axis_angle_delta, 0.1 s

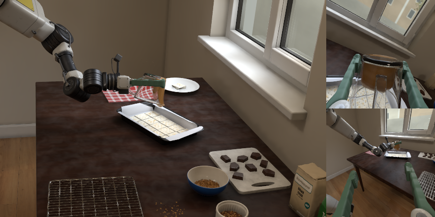R 422 -83 292, 7 98 -17, 99 -5 11, 124. L 677 621 184, 74 67 -3, 64 -70 31, 105. Camera 1495 -806 794, -44 80 -40, 86 51 6

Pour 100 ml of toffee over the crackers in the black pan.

right position: -0.1 0.0 0.0
left position: 0.0 -0.1 0.2; rotation: -0.06 0.99 -0.13 0.1; gripper: 9.6
